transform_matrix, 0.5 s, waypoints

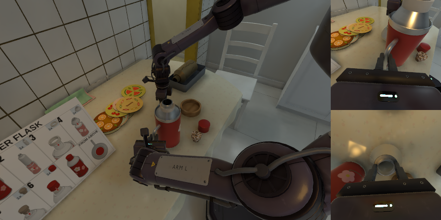R 584 -231 86, 0 0 -100, 0 -100 0, 51. L 570 16 127, 13 -87 -47, -99 -14 0, 11. Base. Camera 415 413 689, 17 -70 -70, -98 -20 -4
right matrix: 1.000 -0.002 0.000 0.584 -0.002 -1.000 0.000 -0.231 0.000 0.000 -1.000 0.086; gripper: 0.051
left matrix: 0.068 -0.989 0.128 0.570 -0.467 -0.145 -0.872 0.016 0.882 0.000 -0.472 0.127; gripper: 0.011
base: 0.000 0.000 0.000

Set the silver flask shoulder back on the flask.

right matrix: 0.839 0.544 0.000 0.577 0.544 -0.839 0.000 -0.219 0.000 0.000 -1.000 0.200; gripper: 0.041
left matrix: 0.064 -0.989 0.130 0.570 -0.467 -0.144 -0.872 0.016 0.882 -0.005 -0.471 0.127; gripper: 0.000
